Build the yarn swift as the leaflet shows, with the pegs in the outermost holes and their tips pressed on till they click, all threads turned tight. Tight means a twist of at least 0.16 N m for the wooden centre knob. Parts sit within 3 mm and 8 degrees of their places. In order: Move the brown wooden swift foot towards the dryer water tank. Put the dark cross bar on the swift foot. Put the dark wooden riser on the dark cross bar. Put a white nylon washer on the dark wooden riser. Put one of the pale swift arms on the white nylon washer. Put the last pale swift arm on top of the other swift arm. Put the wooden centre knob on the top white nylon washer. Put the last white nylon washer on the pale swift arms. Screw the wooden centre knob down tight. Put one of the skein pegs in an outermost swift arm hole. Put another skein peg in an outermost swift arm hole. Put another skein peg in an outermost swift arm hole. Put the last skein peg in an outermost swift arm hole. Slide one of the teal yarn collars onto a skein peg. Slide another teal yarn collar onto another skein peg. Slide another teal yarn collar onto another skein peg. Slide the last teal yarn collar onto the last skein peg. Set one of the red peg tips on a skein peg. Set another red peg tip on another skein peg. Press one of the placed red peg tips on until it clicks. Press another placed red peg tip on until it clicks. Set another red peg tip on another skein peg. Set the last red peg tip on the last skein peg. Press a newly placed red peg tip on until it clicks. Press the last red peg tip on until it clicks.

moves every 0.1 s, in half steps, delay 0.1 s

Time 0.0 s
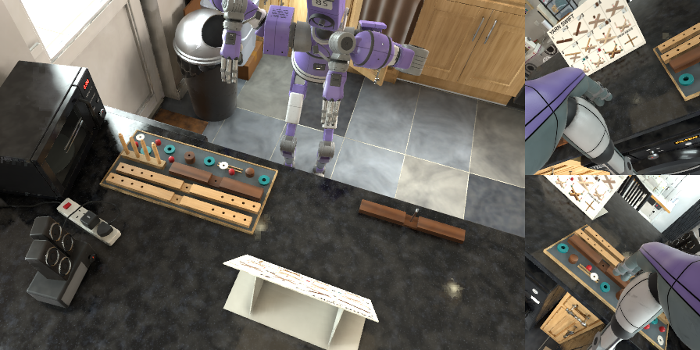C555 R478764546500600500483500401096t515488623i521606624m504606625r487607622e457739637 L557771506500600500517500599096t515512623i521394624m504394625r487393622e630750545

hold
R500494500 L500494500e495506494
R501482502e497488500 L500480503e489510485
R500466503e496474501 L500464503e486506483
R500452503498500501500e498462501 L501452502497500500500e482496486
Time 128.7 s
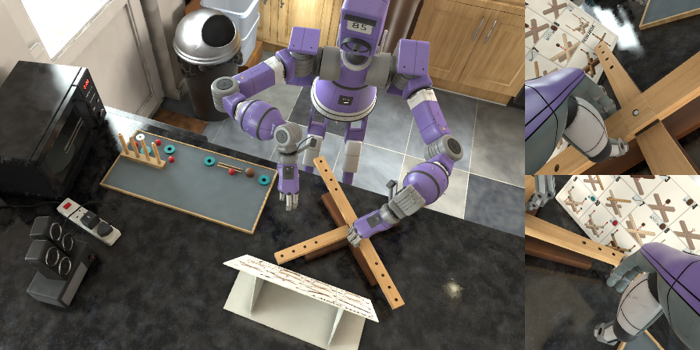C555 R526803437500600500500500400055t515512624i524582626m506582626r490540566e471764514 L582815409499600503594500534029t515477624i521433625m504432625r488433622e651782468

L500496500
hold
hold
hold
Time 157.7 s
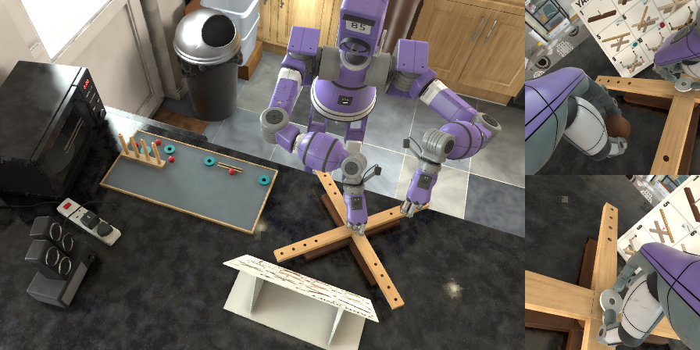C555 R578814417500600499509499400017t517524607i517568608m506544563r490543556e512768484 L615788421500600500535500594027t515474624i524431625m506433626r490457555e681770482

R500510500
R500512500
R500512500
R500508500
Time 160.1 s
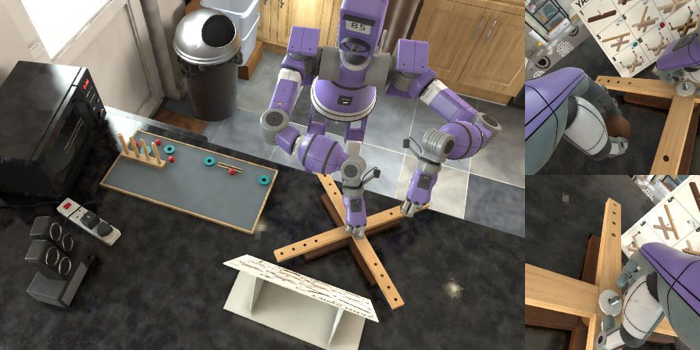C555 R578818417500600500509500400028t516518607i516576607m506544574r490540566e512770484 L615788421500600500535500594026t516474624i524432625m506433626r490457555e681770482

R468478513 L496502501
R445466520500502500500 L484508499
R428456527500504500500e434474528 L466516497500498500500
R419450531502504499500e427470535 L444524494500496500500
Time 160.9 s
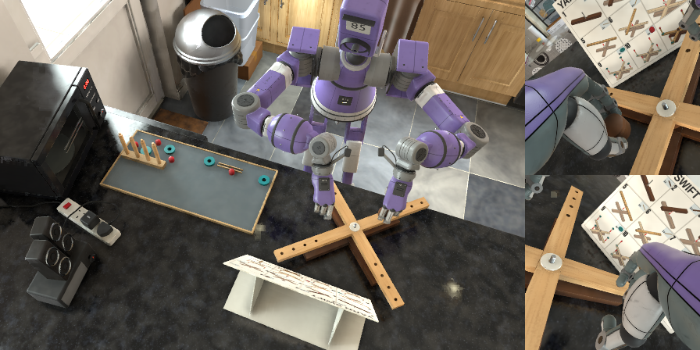C555 R550802428500600500504500400028t516518607i516576607m506544574r490540566e489763495 L597796419500600500530500596026t516474624i524432625m506433626r490457555e670773474

R405502536 L424542493500494500500
R410506536503504500500 L436536494
R422508532503506500500 L456532497500496500500
R444506521 L477524499
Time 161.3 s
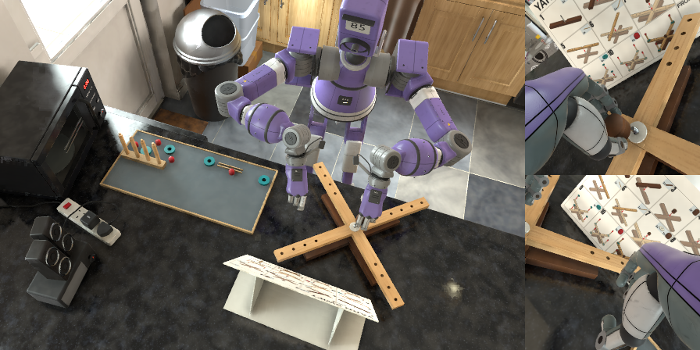C555 R530803436500600500500500400028t516518607i516576607m506544574r490540566e475763509 L581805418500600500526499597026t516474624i524432625m506433626r490457555e657777469

R467502512 L492514499
R486502505 L499508498
R498502501500500500500
hold
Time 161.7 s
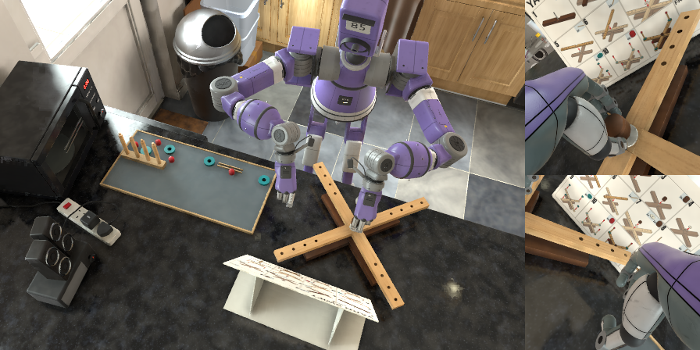C555 R524803438500600500499500400028t516518607i516576607m506544574r490540566e470764515 L579808418500600501525499597026t516474624i524432625m506433626r490457555e654779468

R500500500
hold
L498504501498500501500
L498508501
L499508498
L499508498
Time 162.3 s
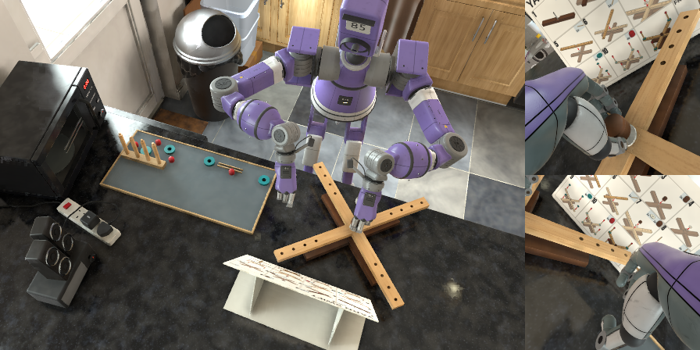C555 R524803438500600500499500400028t516518607i516576607m506544574r490540566e470764515 L579808418500600500525500597026t516474624i524432625m506433626r490457555e654779468

L500510500
L500510500
L500510500
L500508500
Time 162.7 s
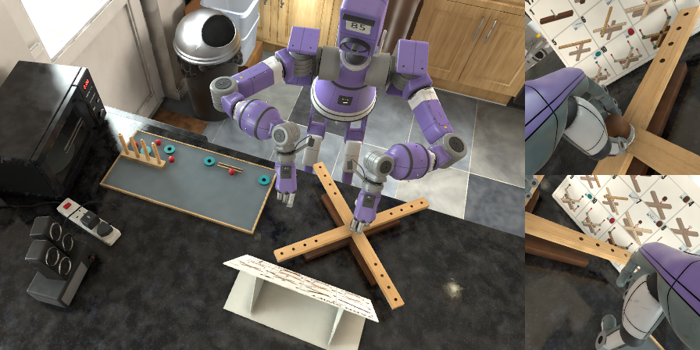C555 R524803438500600500499500400028t516518607i516576607m506544574r490540566e470764515 L579810417500600500525500597026t516474624i524432625m506433626r490457555e654780469

hold
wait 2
L497500500
L496502501500502500500
L496502501500532500500
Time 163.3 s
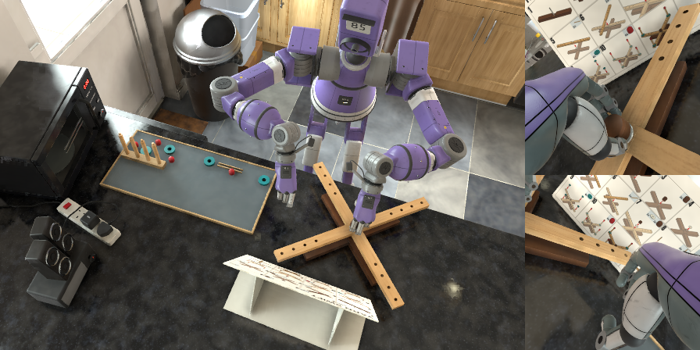C555 R524803438500600500499500400028t516518607i516576607m506544574r490540566e470764515 L579811418500600500525500597027t515474624i524432625m506433625r490457555e654781469

L496502501502570499500
L498502501502588499500
L498502501501592502500
L498502501501590502500
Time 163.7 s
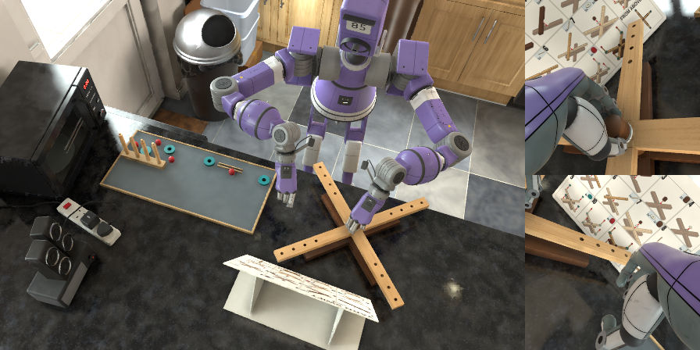C555 R524803438500600500499500400028t516518607i516576607m506544574r490540566e470764515 L579812418501600500570499571026t515474624i524432625m506433625r490457555e658781470

L498502501500590500500
L498502501500592500500
L498500501500592500500
L498500501500594500500
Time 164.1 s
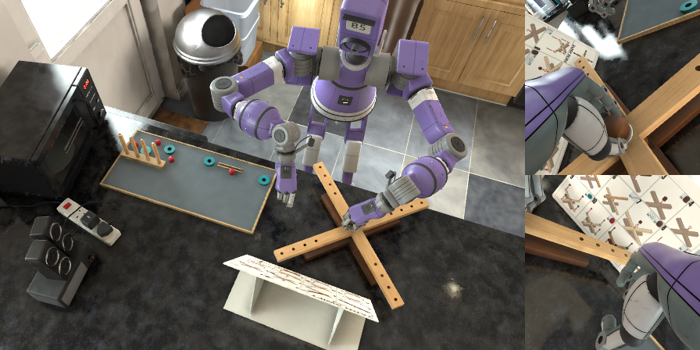C555 R524803438500600500499500400028t516518607i516576607m506544574r490540566e470764515 L579812418500600500599500511026t515474624i524433625m506433625r490457555e654780469

L498502501500592500500
L498500501500562500500
L498500501500524500500
hold
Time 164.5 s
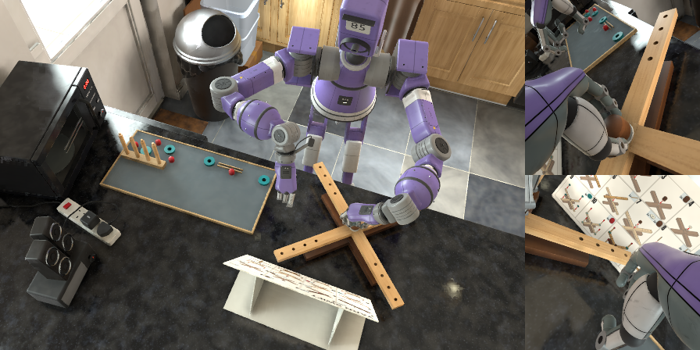C555 R524803438500600500499500400028t516518607i516576607m506544574r490540566e470764515 L578812417499600500591501459026t516475624i524433625m506434625r490457555e639776464

hold
L500500503500500497500t500490498i499504499m500503499
Lt500496499i499501499m500501499
Lt500501500i500499500m500499500
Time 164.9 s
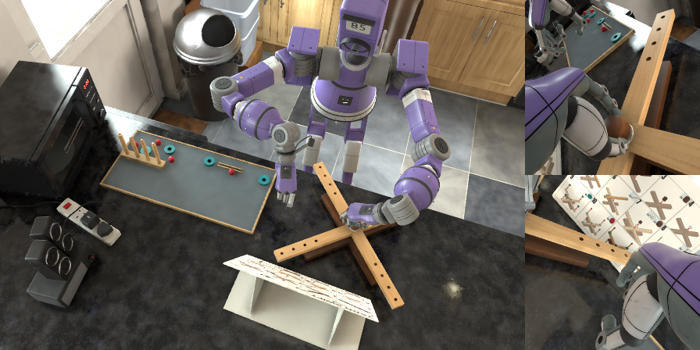C555 R524803438500600500499500400028t516518607i516576607m506544574r490540566e470764515 L578812417499600500591501459027t516475624i524433625m506434625r490457555e638776464

L500502500t500501500m500499500
L500502500t500501500i500498500m500498500
Lt500502500i500497500m500497500
Lt500504500i500495500m500495500
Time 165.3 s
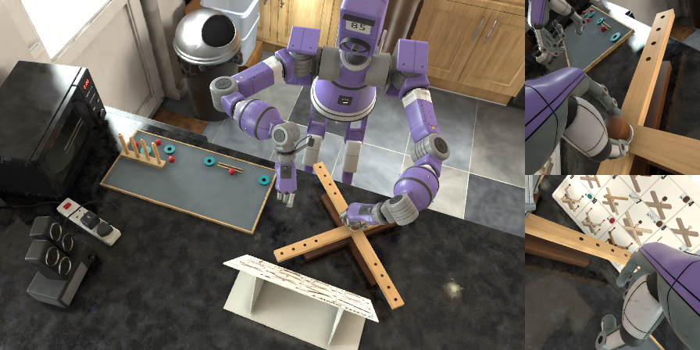C555 R524803438500600500499500400028t516518607i516576607m506544574r490540566e470764515 L578812418500600500591500458031t516478625i524431625m506432625r490457555e637776464

Lt500504500m500495500r500502505
Lt499502500r500501505
Lm500498500r500501505
Lt499499500r500501505
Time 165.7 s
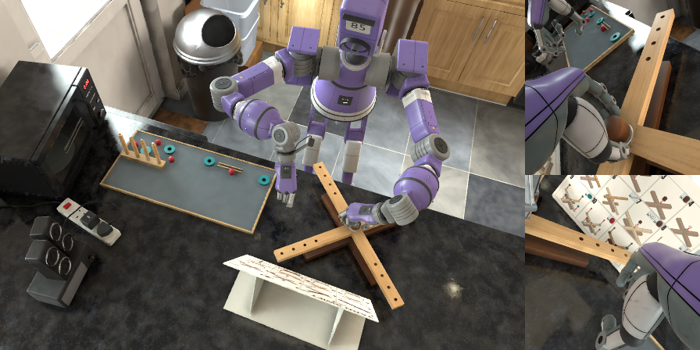C555 R524803438500600500499500400028t516518607i516576607m506544574r490540566e470764515 L578812418500600500591500459039t515481625i524427625m506427625r490458560e638776464

Lt500499500r500501505
Lr500501504
hold
Lr500501501
hold
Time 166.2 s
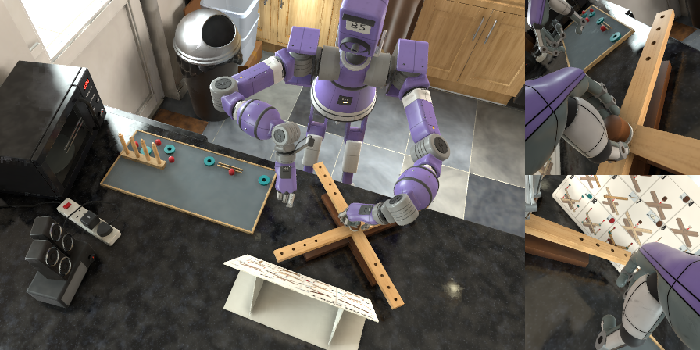C555 R524803438500600500499500400028t516518607i516576607m506544574r490540566e470764515 L578812418500600500591500459039t515480625i524427625m506426625r490460566e638776464

hold
L500504500499500498500
L501506502500498497500
L501506502500466497500
L500504500499422498500
L503500500500400500500
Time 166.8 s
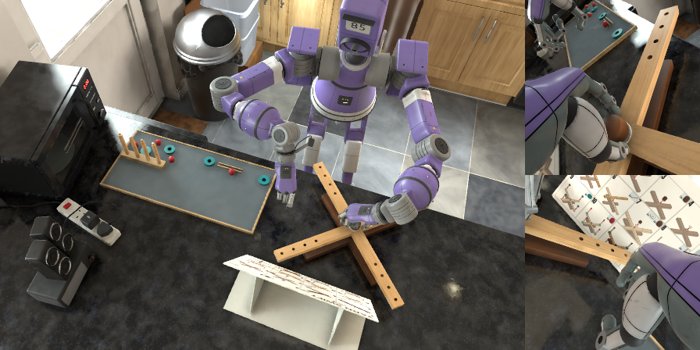C555 R524803438500600500499500400028t516518607i516576607m506544574r490540566e470764515 L578813418502600500595498468039t515480625i524427625m506426625r490460566e641777465

L501498502500398503500e579510524
L498500501500394503500
L498500501500398503500
L498500501501398502500
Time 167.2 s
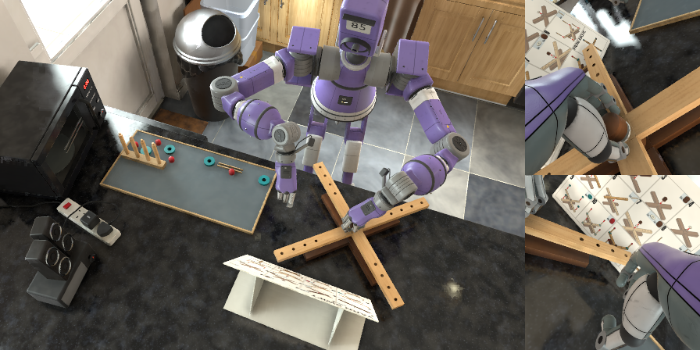C555 R524803438500600500499500400028t516518607i516576607m506544574r490540566e470764516 L579813418502600501590498544039t515480625i524427625m506426625r490460566e657781470

L500500500500396500500
L497498500500394500500
L499498498500396500500
L500500500500394500500
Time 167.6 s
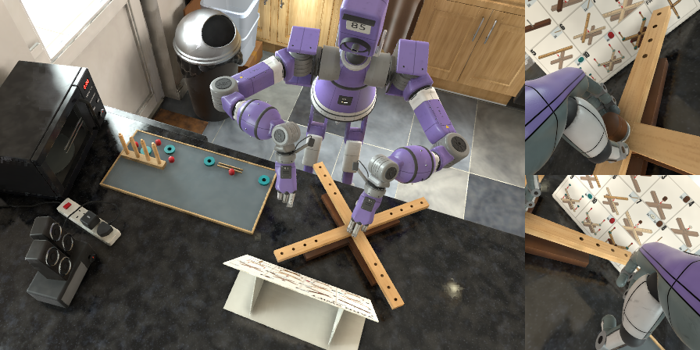C555 R524803438500600500499500400028t516518607i516576607m506544574r490540566e470764515 L579813418500600502533498594039t515480625i524427625m506426625r490460566e655781469

L500500500499394498500e416498482
L498500501500396497500e411478483
L498500501502396499500e414452483
L498502501503398498500e418418485
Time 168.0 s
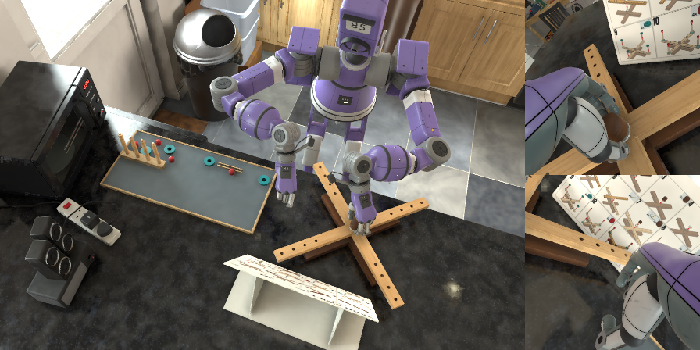C555 R524803438500600500499500400028t516518607i516576607m506544574r490540566e470764515 L579813418498600501464499593039t515480625i524427625m506426625r490460566e638780465

L500500500502396496500t500498500i500501500m500501500e414402493
L503496500499394498500t500495500i500505500m500505500e409414504
L501496502499398498500t500495500e405440515
L500496500500432500500t500495500i500505500m500505500
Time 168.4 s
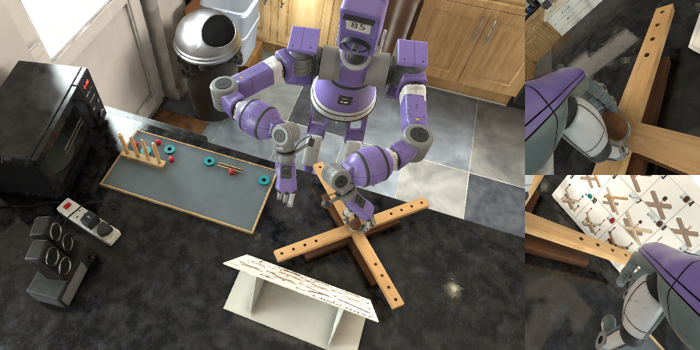C555 R524803438500600500499500400028t516518607i516576607m506544574r490540566e470764515 L579813418499600500405499531036t515478625i524428625m506428625r490460566e619762464

L499496498500474500500t500497499i499501500m500501500e474492509
Lt501482495i499508498m500508497r500500498
Lt503469488i498515495m500514494r500500497
Lt504466486i498517494m499516493
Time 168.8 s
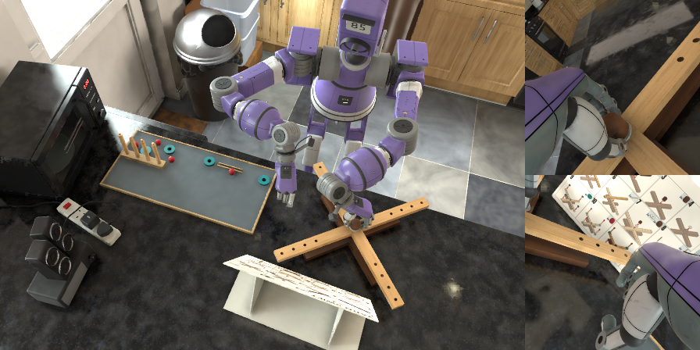C555 R524803438500600500499500400028t516518607i516576607m506544574r490540566e470764515 L579813418499600500400499501028t515474624i524431625m506431625r490460565e610759466

L500500500500510500500i498517495m499516494r500500497
L502498499500548500500t503468488r500500497e544472493
L504498499500586500500t503470489m500514495
L506500501500602500500t503473490i497515496m500513495r500499497e590460492
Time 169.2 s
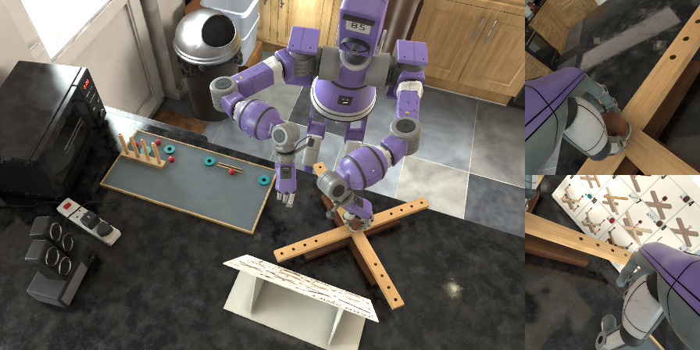C555 R524803438500600500499500400028t516518607i516576607m506544574r490540566e470764515 L578813418499600500400499509024t516472623i524432625m505433624r490460562e614756465

L503500500501606502500t502477493i498511497m501510497r500499497
L502500499501606502500t501482495i498509498m501507498
L502500499500604500500t500485496i499508498m501506498r500499498
L500500500500604500500t500487497i499506499m500505498r500499498
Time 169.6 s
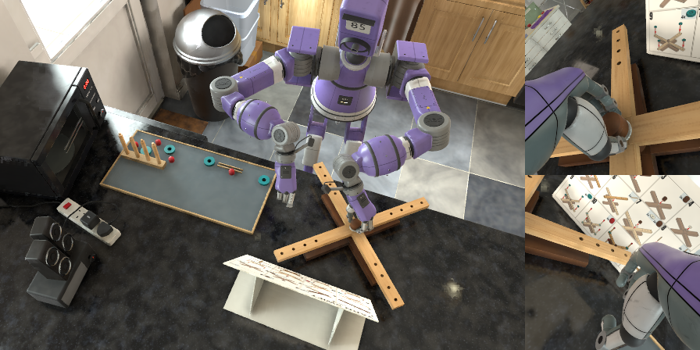C555 R524803438500600500499500400028t516518607i516576607m506544574r490540566e470764516 L579813418499600501442499581025t516473624i524432625m506433625r490459558e634750464

L500500500501606502500t500489497m500504498
L500500500501606502500t500486496i499507498m500505498r500499499e583510519
L498500501500604500500t500484496i498509498m500507498
L498500501500596503500t501482495i498510497m500509497e552510517
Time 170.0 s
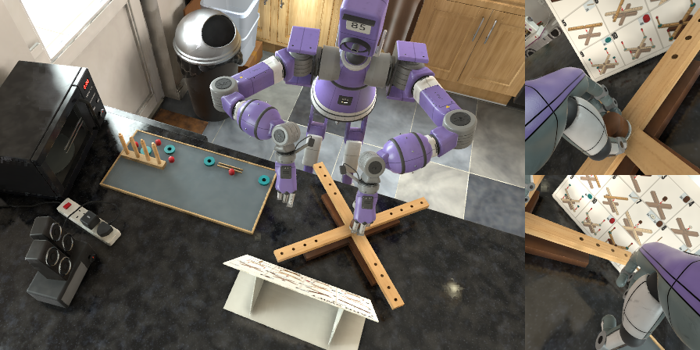C555 R524803438500600500499500400028t516518607i516576607m506544574r490540566e470764515 L579813418500600502517498599026t515473624i524432625m506432625r490458556e654751467

L500500500500588503500t501479494i498512497m500510497
L500500500501582502500t502479494
L500500500501582502500t502480494
L498500501500580500500t502481494i498511497
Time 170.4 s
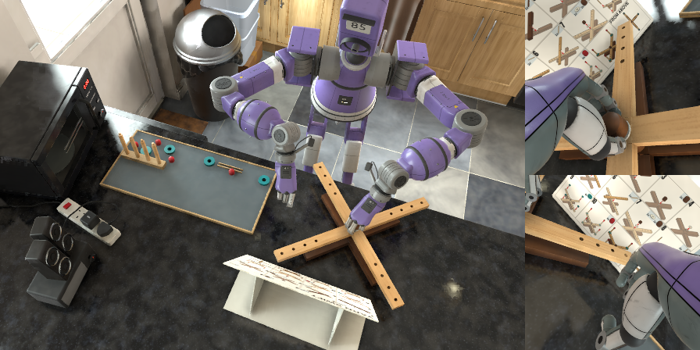C555 R524803438500600500499500400028t516518607i516576607m506544574r490540566e470764516 L579813418501600501576498565025t514473624i524432625m506432625r490457556e661754470

L498500501500586500500t502482495i498510497m500509497e471562487
L498500501500592500500t502485496i499508498m500507497
L500500500500600500500t501494498i500503499m500503499
L498500501500600500500t500500499i501500500m500499500
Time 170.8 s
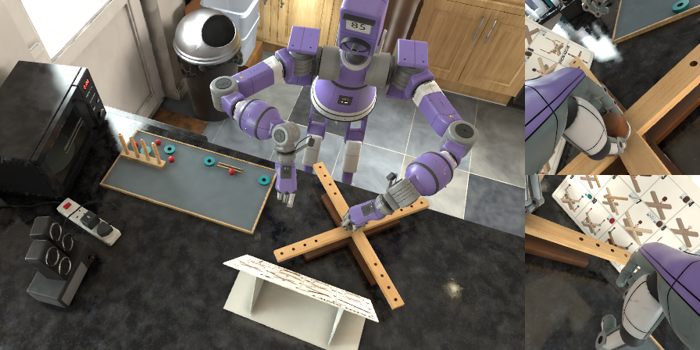C555 R524803438500600500499500400028t516518607i516576607m506544574r490540566e470764516 L579813418501600501600499507026t514473624i524432625m506432625r490457556e655765467

L498500504500568500500t500501500i500499500m500499500
L500500503500528500500t500501500i500498500m500498500
Lt499500500i500497500m500497500
L502500499499500498500t500503500i500495500m500495500
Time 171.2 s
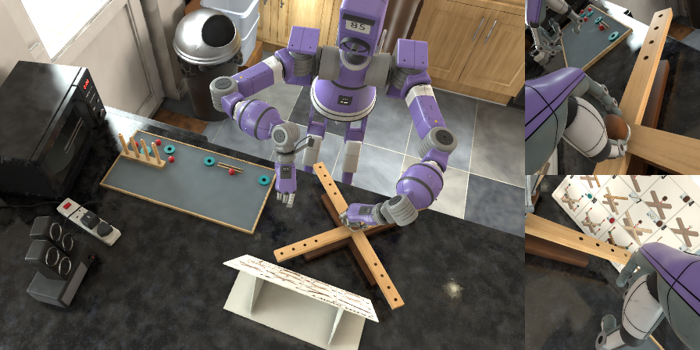C555 R524803438500600500499500400028t516518607i516576607m506544574r490540566e470764515 L579813418500600501591500458031t514477624i524431625m506431625r490457556e640767464

Lt500504500r500502505
L500500500499490498500t501504500r500501505
L500500500499452498500t501502500r500501505e560494508
L502500499499416498500r500501506
